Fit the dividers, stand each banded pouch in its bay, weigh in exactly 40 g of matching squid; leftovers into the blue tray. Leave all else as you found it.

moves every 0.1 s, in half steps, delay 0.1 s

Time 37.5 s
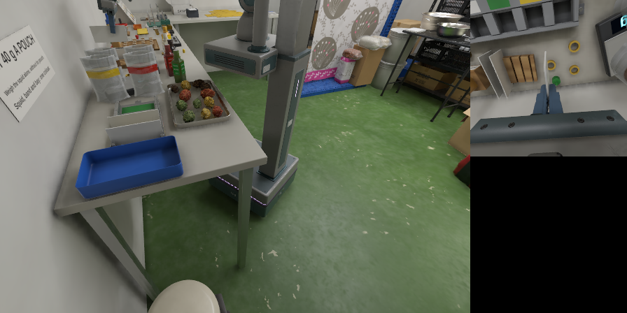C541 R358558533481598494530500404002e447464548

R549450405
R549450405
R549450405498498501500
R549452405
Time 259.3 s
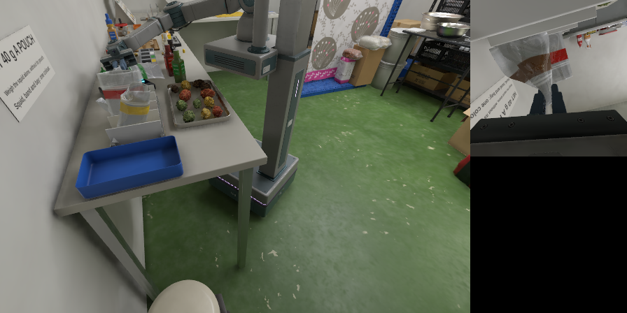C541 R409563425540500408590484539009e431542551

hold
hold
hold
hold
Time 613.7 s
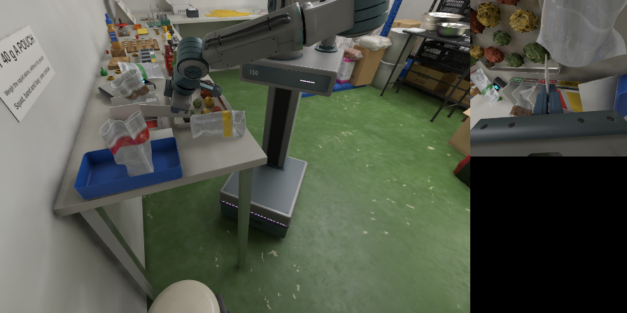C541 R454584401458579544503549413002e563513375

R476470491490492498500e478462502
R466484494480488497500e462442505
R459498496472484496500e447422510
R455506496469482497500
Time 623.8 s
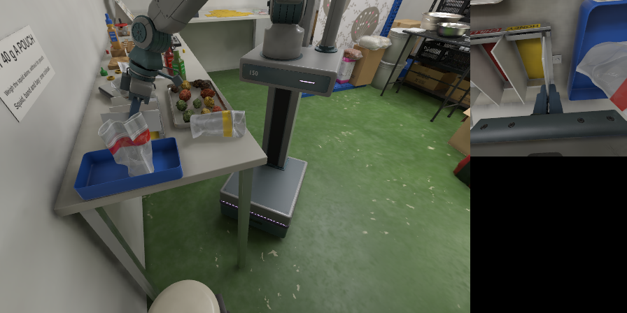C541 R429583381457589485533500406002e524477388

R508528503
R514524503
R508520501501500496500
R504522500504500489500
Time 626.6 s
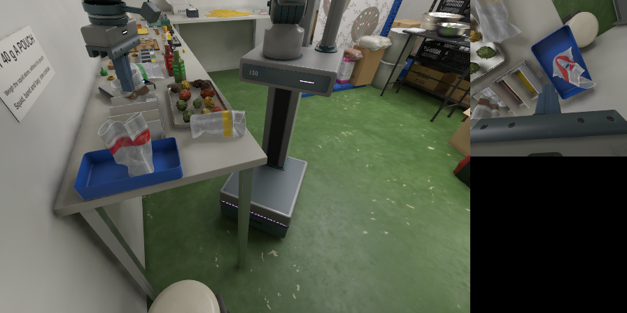C541 R443552361495600500486499401000e529478386

R516496451499520491500
hold
hold
R497500501
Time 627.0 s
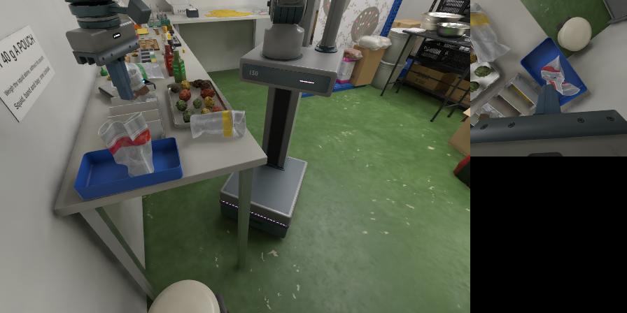C541 R446551352500600500474500403000e527482385

hold
hold
R499502497505506515500
R497504497511512528500
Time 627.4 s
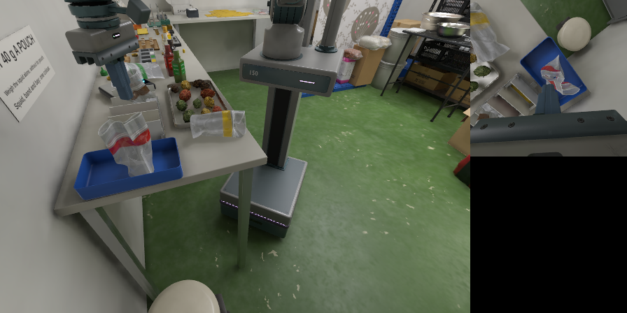C541 R446551352500600500474500403000e526482385

R500506494515514535500
R498506495515514535500e565542475
R497506497513514535500
R498506495513514535500
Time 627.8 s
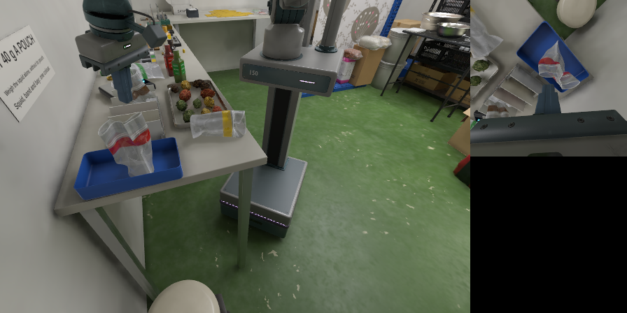C541 R445552352477597511464502407000e537487381

R497506497515516535500
R496506499515516535500
R496506499515514533500
R499508497514512533500
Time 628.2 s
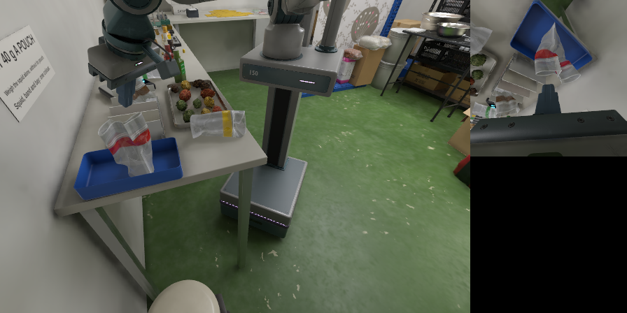C541 R444553351456587523454501411000e547498377

R499518497513512528500
R499524497513508524500
R498518499508504514500
R500508500
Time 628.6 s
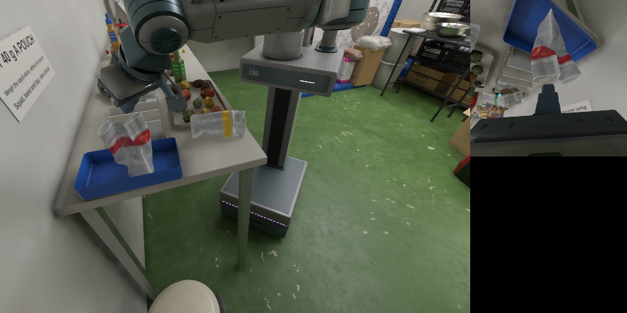C541 R444556350444576534448500415000e553510375

hold
hold
R500508500
R499514502
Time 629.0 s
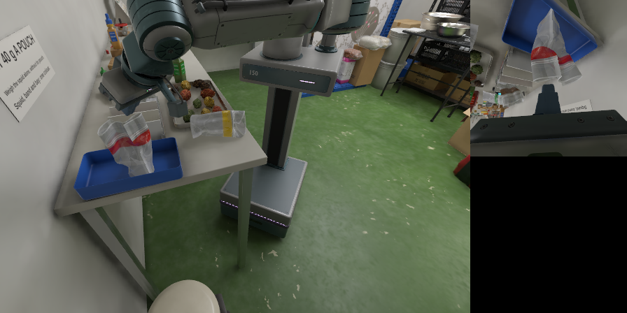C541 R444557350443574535448499415000e553512374

R499516502e497518497
R500516500e499518497
R501512498500496500500e506508500
R501508498500488500500
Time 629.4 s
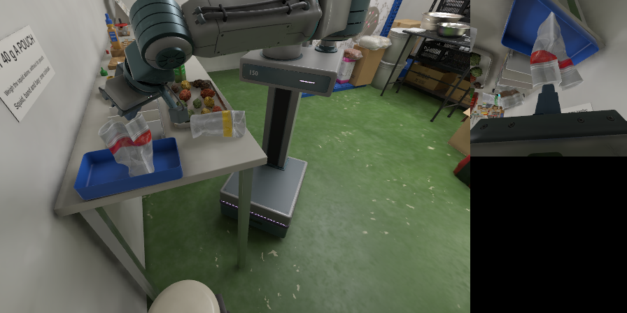C541 R444560350443574535448500415000e554515374

R500506500500476500500
R499502497500466500500
R500500496500460500500
R499500497499460497500
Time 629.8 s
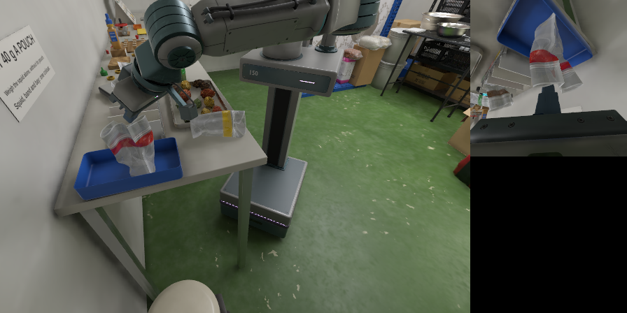C541 R444561350437574524464500407000e558512375

R499500497499462497500
R499500497499462497500
R499500497499460497500e503440514
R499500497499460497500
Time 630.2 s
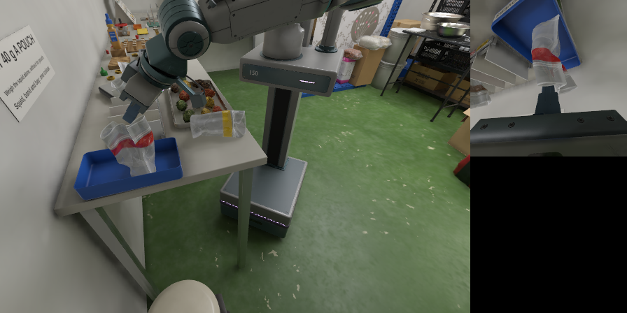C541 R444562349434575508487500401000e562502377

R499502497499460497500
R499502497501462498500
R499500497501462498500
R499502497501460498500
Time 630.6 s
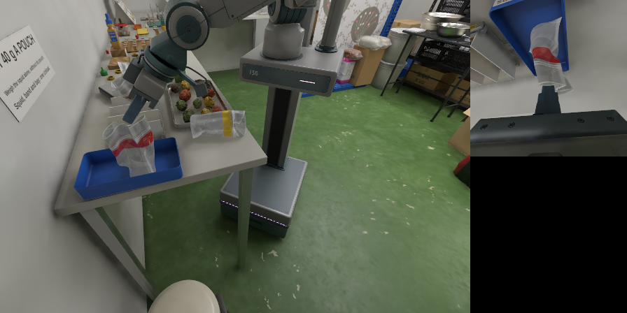C541 R444562349436576488518500402000e559486382

R499502497499460497500
R498502499499462497500
R498500499501464498500
R500500500501466498500
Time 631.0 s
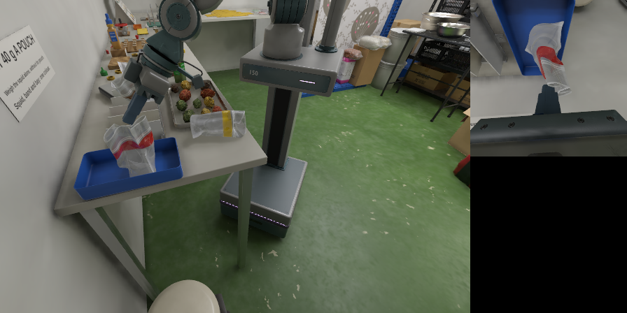C541 R444563349443577472543500410000e540464394

R503500497501464498500
R504498495501462498500
R502500494501460498500
R504504495501460496500
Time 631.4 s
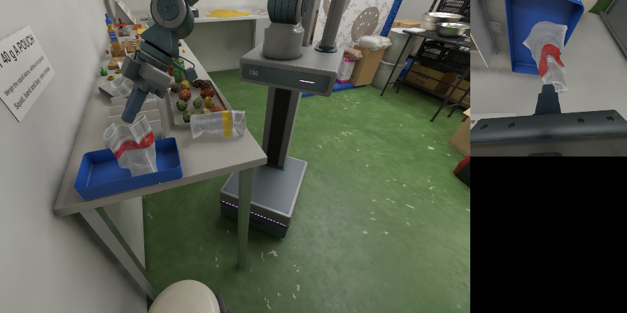C541 R444563349452578460565501424000e513452413

R503506499501460496500
R503506499501460498500
R500504500501470498500
hold
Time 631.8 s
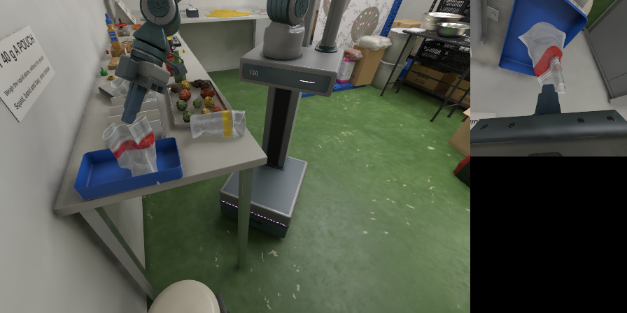C541 R444564348465579449583500444000e497452427

R501500498500496500500
hold
hold
R498500506501500498500
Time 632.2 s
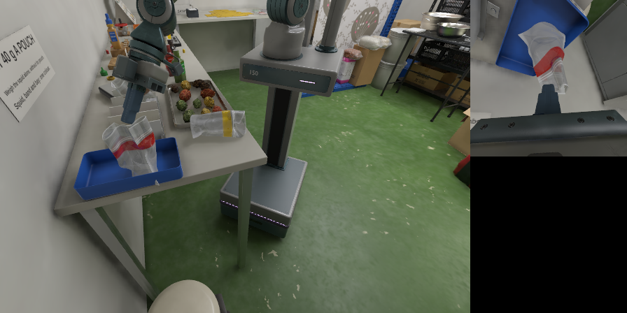C541 R444564348467579448585500447000e494453429

R498496512
R493492519503500497500
R492490521
R496490518507504494500
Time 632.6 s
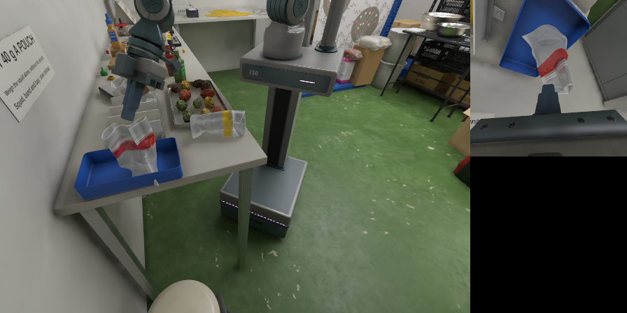C541 R443563351469580449585500447000e494452430

R499490519512512490500
R505484517516520487500
R512480515519526484500
R513478517521530482500e586504434
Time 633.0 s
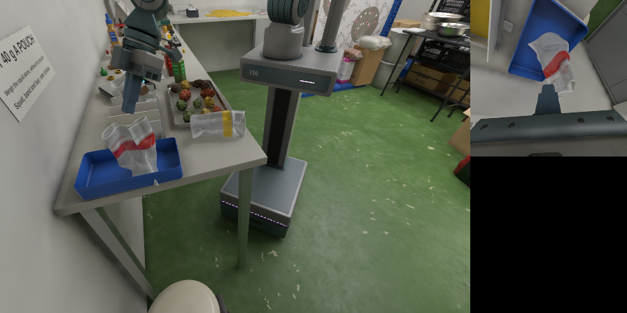C541 R443561354470586458579498439000e505449423

R511478517524532481500
R511482517524532481500
R512484513521532482500
R514486507516534487500
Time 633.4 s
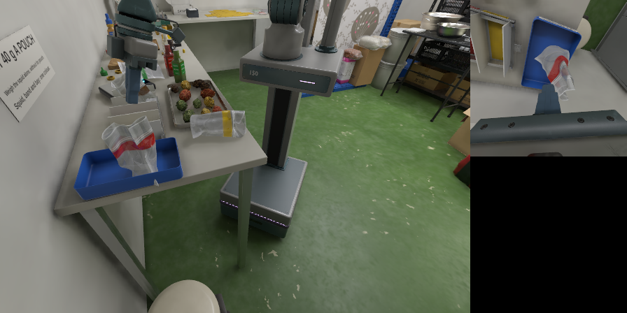C541 R445557357475594476566498425000e519451412

R515488501507538492500
R514492497503540497500
R515494493500542500540
R515496488500542500540
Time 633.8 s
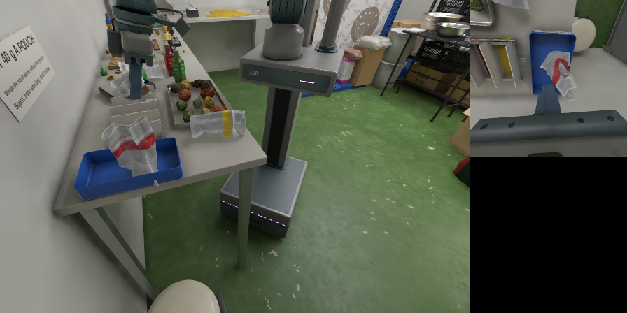C541 R449554358477597489541500409000e526454406

R517496487500540500540
R517498487500540500523
R517498487500542500500
R517500489500542500500
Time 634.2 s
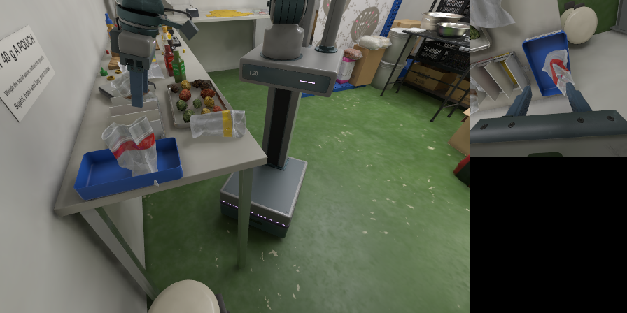C541 R452553355474597496513500401060e533457400

R515504488500540500500
R516506487502536507500
R516510487505532515500
R520516482508526524500e565552458
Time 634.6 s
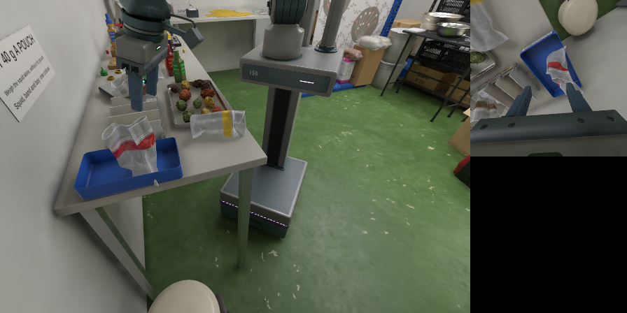C541 R455554352472596504486500401060e538463395

R518522479510520531536e577566454
R517528478510518536500
R516530480510518536500
R513530481512518536500
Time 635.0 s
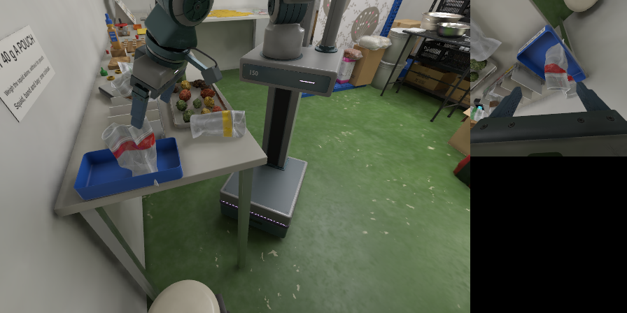C541 R459558349453587516471502404096e552475386

R513530481512516536500
R514530484512516536500
R514528484512518536500
R511520487509514527500
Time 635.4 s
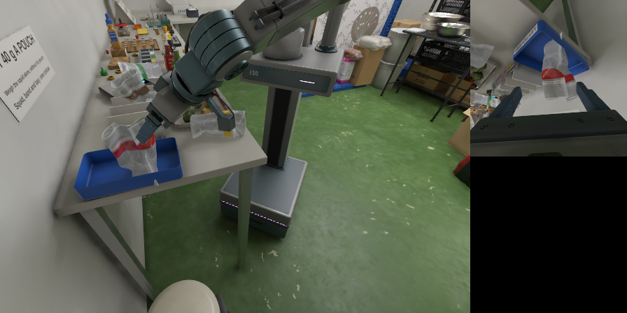C541 R461564345436571529459501409096e565495379

hold
R500502500
hold
hold
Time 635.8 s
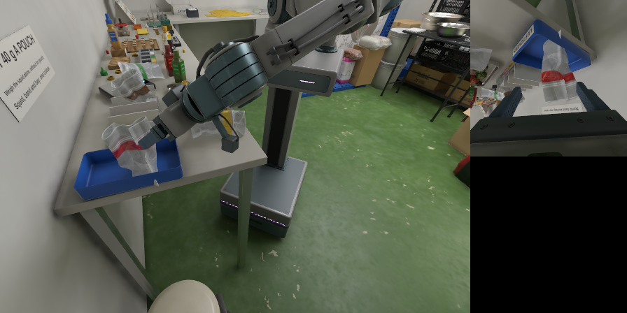C541 R462566344432564535455500411096e568506377

hold
R490508498508504512512
R481516495514508525500
R476526489518508532500
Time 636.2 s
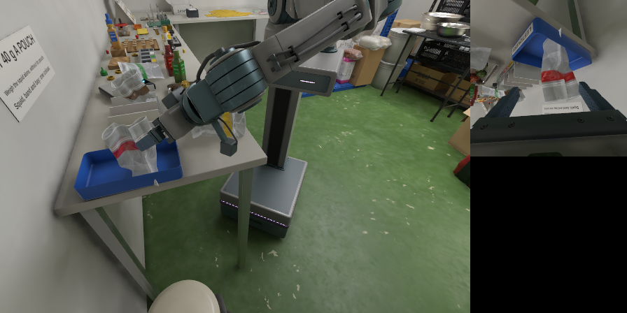C541 R461567344429560538453501412108e567508377

R476522489518508532500
R476522491518508532500
R476522491519510530500
R476520495519510530500
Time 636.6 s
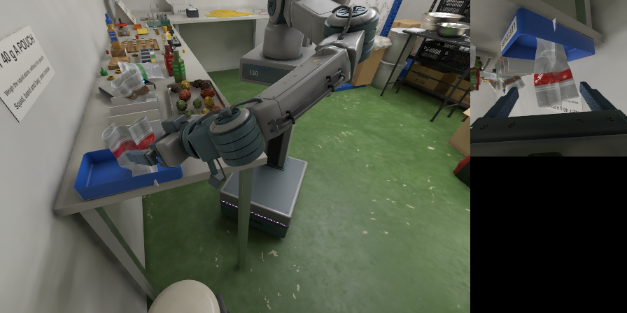C541 R456572341421537549448500415108e562527375

R474516501517508530500
R469518508511504521500
R465520513507502511500
R463516520
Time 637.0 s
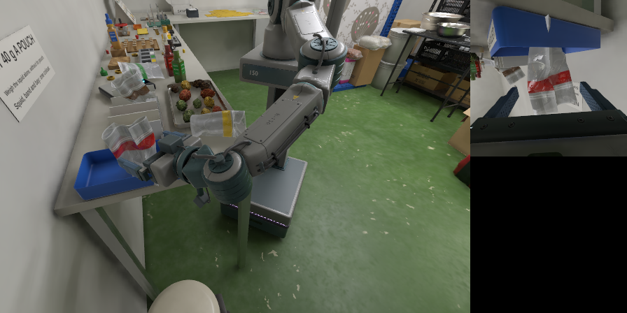C541 R451575341419518556443500418108e551542376

R461514526
R462512527
R462512527
R463512525
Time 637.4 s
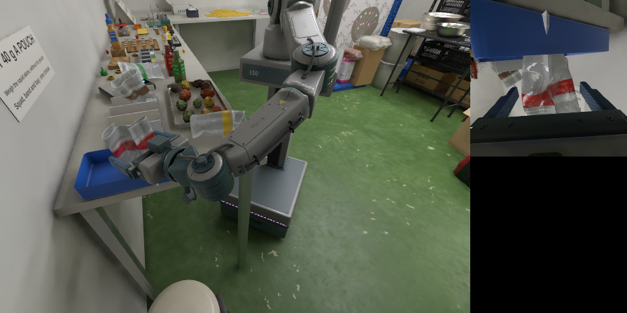C541 R443578346419517556443500418108e548544376

R464510523
R477506515
hold
hold
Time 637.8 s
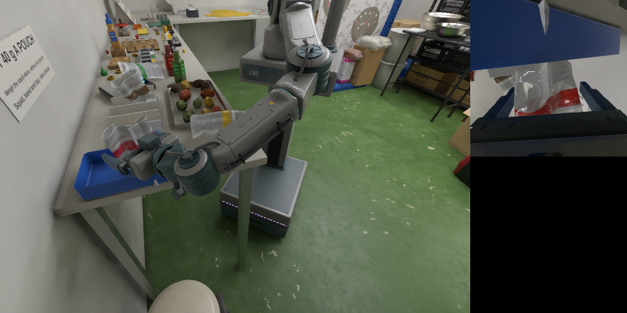C541 R437580350419517556443500418108e545545376

R501500498500500500476
hold
hold
R499500502
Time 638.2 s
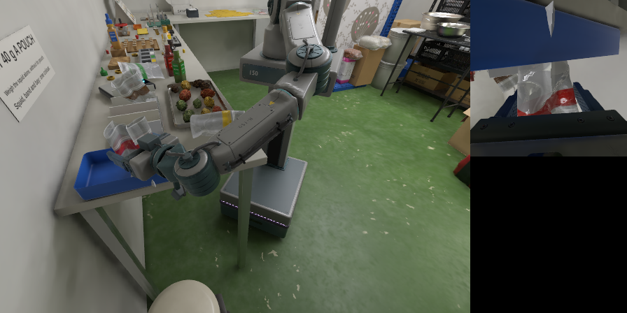C541 R437580350419517556443500418084e545545376

R499500502500500500490
R499500502500500500490
R500500500500500500490
R500500500500500500490
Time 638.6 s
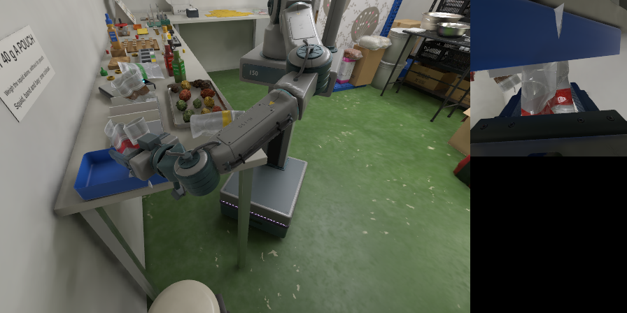C541 R437580350419517556443500418074e545545376

hold
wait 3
R500500500500500500490
R500500500500500500490
R500500500500500500494
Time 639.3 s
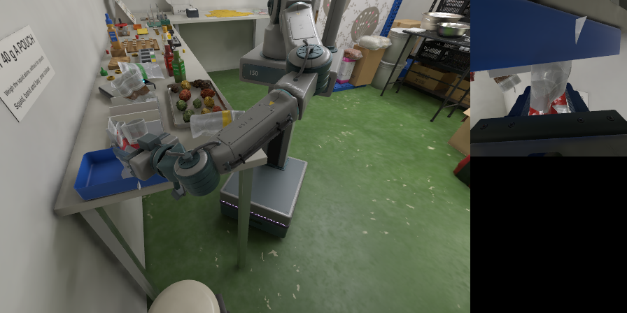C541 R437580350419517556443500418054e545545376

hold
hold
hold
R497498503500494500500e520506503
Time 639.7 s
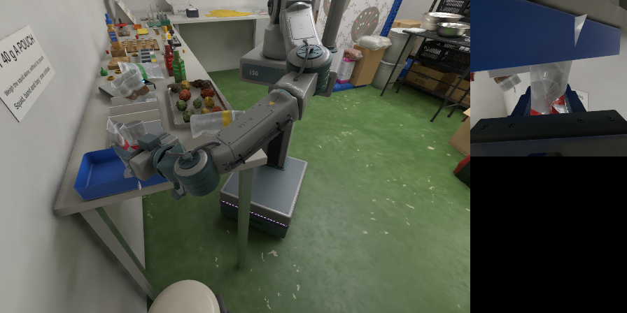C541 R437580350419517556443500418049e545545376

R492494510501482498500
R491490512500472500500
R493490514500468500500
R494494511500474500500
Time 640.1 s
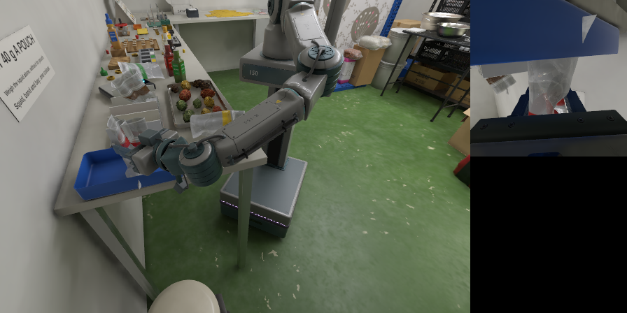C541 R436579352413517547452500412049e553546377

R497496508
R499498502500496500503
R498500499
hold
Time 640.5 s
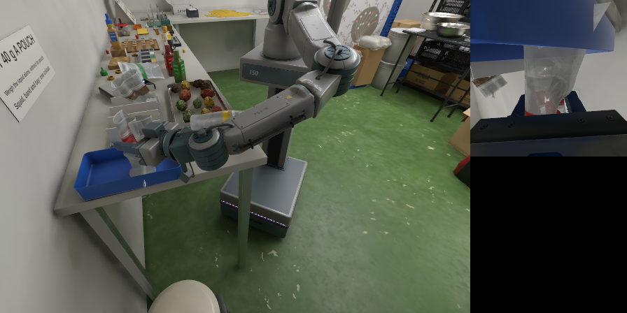C541 R435578353409517537463500407048e561546378

R500500500500500500497
hold
R500500500500500500496
hold
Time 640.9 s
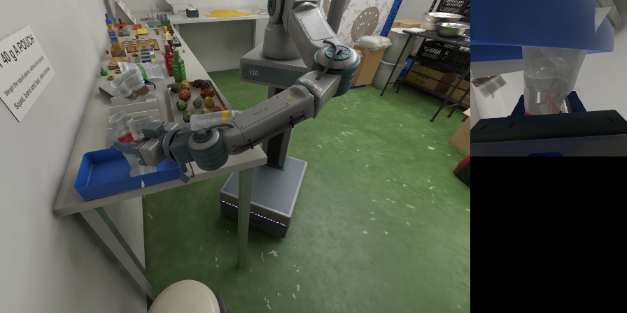C541 R435578353408517536463500407049e561546378

R499500502500500500503
hold
hold
R501500498
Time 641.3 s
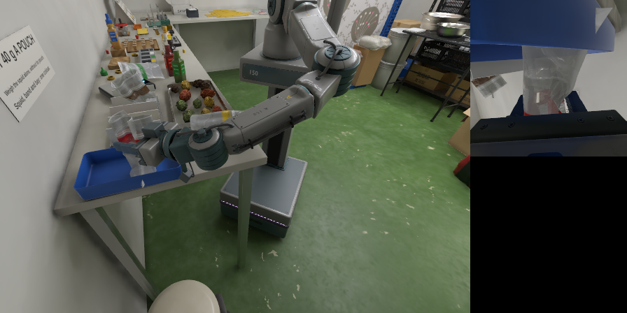C541 R435578354408517536463500407051e561546378

R501500498500500500490
R500500500500500500490
R500500500500500500495
hold
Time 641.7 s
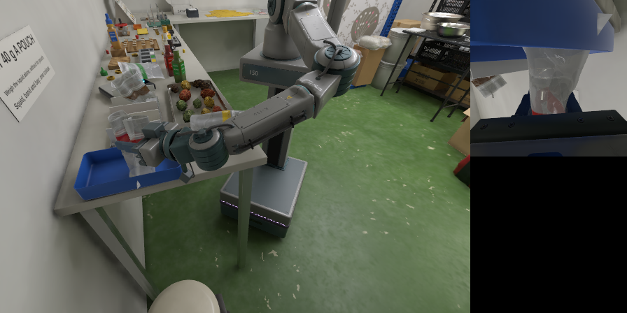C541 R435578353408517536463500407041e561546378

R500498500
R500484500500506500500
R503462499500512500500
R503448499500516500500
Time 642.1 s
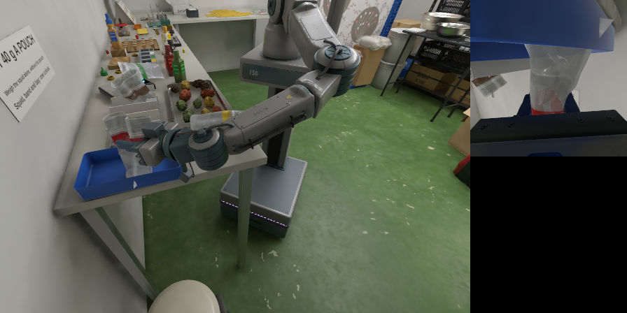C541 R435577353409517537462500408036e560545377

R502442501500518500503
R500446500500518500500
R501450498500516500497
R502466501500510500500
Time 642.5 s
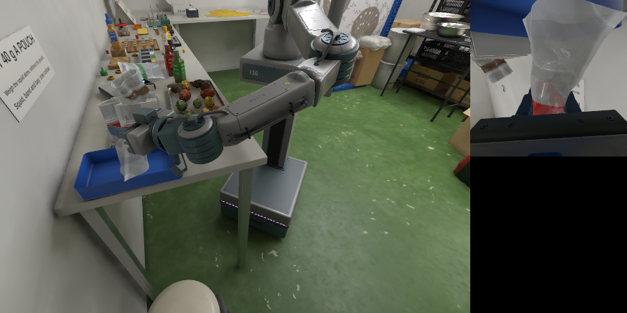C541 R436566353414517548451500413039e556538375

hold
R500498500
R501500498
hold
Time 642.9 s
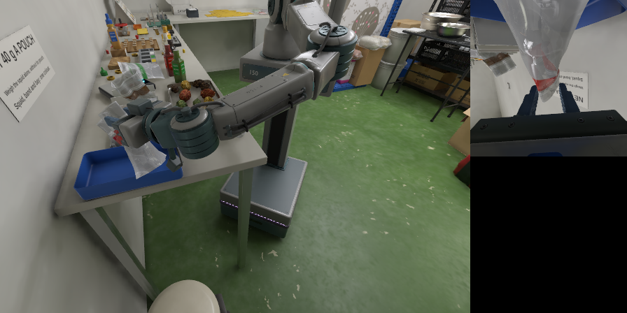C541 R436562353416517552448500415036e554536375

R500500500500500500503
hold
hold
hold
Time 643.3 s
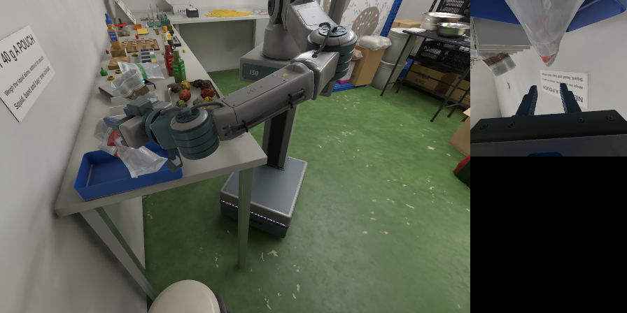C541 R436562353416517552448500415039e554536375

hold
R494494504492498486505
R489488507484496473500
R486480508481494465500
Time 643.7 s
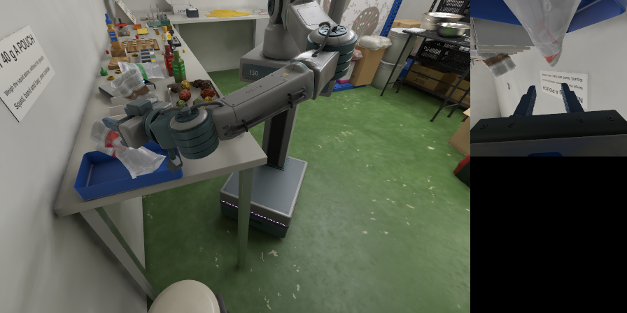C541 R436562353416520551448500415044e554534375

R487482506481494465500
R487484506481494465500
R487484506481494465500
R487486506481492465500
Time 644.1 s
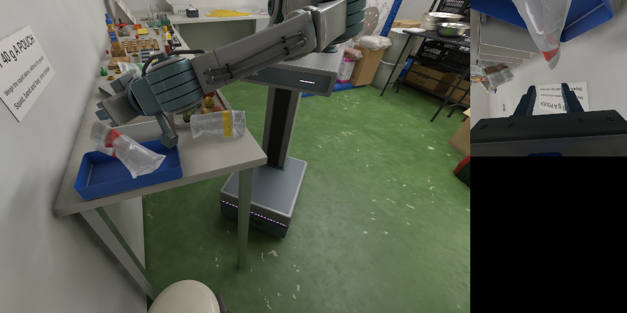C541 R433559354423546543452501412044e552514374

R487488506481494465500
R486490508481494465500
R485494507482494463500
R485496507484494462500
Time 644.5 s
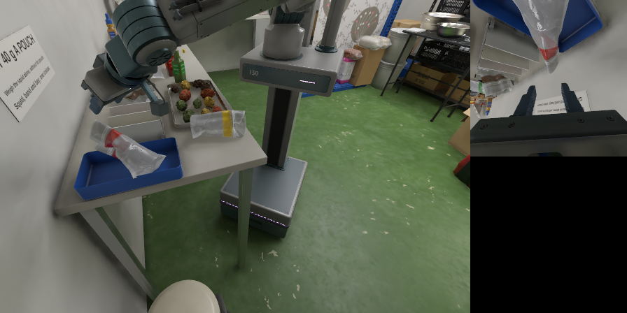C541 R431556356435569532456500410044e543494378

R486496508484496462500
R486498508484496462500
R486500508483496464500e427462535
R484502509483494464500e426474534
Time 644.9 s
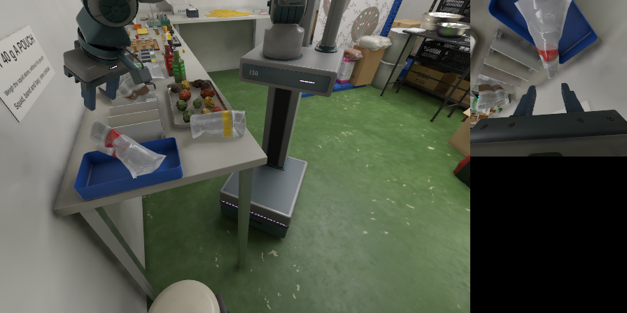C541 R428556357454586521459501409044e529481385

R486502508486494463500
R484498509484494462500
R484500509484496462500
R483500511483496464500
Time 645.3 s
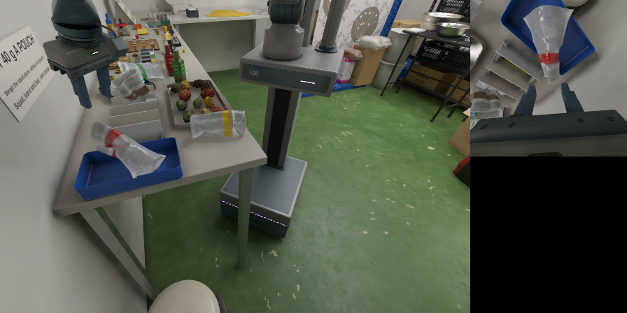C541 R425556358477597510463501407044e513477392

R486500510485496467500
R491500507491496478500
R497500501
hold
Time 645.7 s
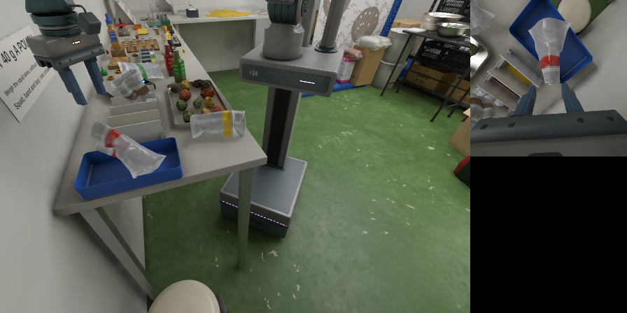C541 R422556360499600500466500406044e499478399

hold
hold
hold
hold
